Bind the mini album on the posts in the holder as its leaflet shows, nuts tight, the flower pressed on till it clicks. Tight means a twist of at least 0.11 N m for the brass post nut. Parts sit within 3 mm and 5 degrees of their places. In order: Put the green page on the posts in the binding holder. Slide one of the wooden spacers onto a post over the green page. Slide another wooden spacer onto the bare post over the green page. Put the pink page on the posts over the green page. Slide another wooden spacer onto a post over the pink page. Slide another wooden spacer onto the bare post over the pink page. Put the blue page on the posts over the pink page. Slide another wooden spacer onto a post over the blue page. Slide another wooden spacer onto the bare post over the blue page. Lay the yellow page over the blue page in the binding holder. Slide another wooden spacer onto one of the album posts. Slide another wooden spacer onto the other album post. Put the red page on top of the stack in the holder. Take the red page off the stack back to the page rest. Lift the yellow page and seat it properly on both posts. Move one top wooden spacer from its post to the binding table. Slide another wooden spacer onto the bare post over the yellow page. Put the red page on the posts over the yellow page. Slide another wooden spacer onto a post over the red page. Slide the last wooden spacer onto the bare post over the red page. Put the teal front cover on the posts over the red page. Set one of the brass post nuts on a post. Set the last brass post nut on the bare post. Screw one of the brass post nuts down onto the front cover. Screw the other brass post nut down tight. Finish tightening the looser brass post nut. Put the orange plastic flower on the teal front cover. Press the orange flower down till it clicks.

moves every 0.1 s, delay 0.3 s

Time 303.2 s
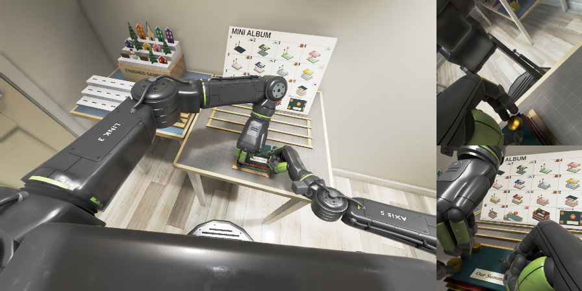C557 R539623318438565543523462590000t521544580i517550625m506544574r490540566l478539560e627580243 L519621318500600500534500594021t514470624i524433625m506435624r490459557l478459551e464563315 E505557

L499498500500445499500t501501500
L499499500500445499500r500500504l500499503e450497497
L499498500500448498500l500500502
L499497499500454498500e466483496
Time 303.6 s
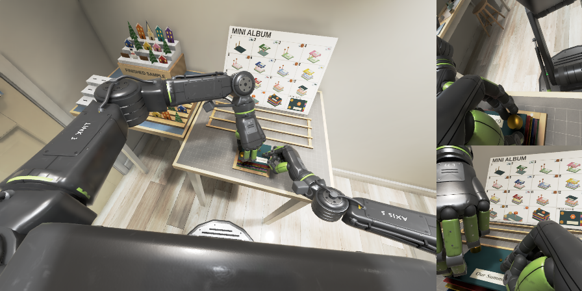C557 R539623318438565543523462590000t521544580i517550625m506544574r490540566l478539560e628580243 L519621318499600501462499593024t515472624i524433625m506434625r490460562l479461556e444566317 E505557

L499498499500459499500e476477497
L499498499500463499500
L499499498500466499500
L499499498499467499500e491507497
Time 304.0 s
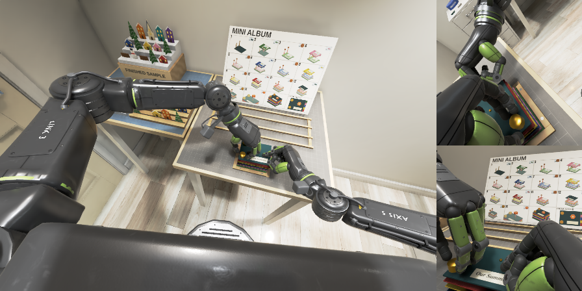C557 R539623318438565543523462590000t521544580i517550625m506544574r490540566l478539560e628580243 L519620319499600501408499539025t515473624i524433625m506434625r490460565l478461559e426562316 E505557

L499499498499465499500e493532495
L499500499500459500500e500550493
L499499500501453500500t500495500i500504500m501505500e512551493
L499498500501448500500
